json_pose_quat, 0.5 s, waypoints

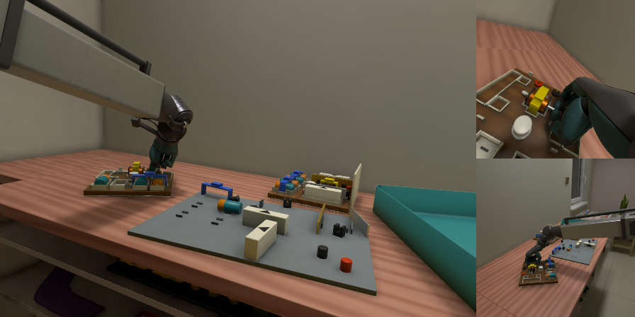R 826 -159 22, -7 26 -96, 96 26 0, 0, tips 18 39 104, 20 54 103, 7 32 75, -8 28 68, -17 30 59. Base. Camera -6 -466 244, 98 7 -18, 8 -99 6
{"arm": {"position": [0.826, -0.159, 0.022], "rotation": [0.108, -0.602, -0.787, -0.083], "gripper": 0.000, "thumb": [0.018, 0.039, 0.104], "index": [0.020, 0.054, 0.103], "middle": [0.007, 0.032, 0.075], "ring": [-0.008, 0.028, 0.068], "little": [-0.017, 0.030, 0.059]}, "base": [0.000, 0.000, 0.000]}

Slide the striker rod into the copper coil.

{"arm": {"position": [0.824, -0.152, 0.022], "rotation": [0.109, -0.601, -0.787, -0.083], "thumb": [0.019, 0.046, 0.099], "index": [0.021, 0.049, 0.100], "middle": [0.007, 0.033, 0.070], "ring": [-0.008, 0.029, 0.063], "little": [-0.017, 0.031, 0.058]}}
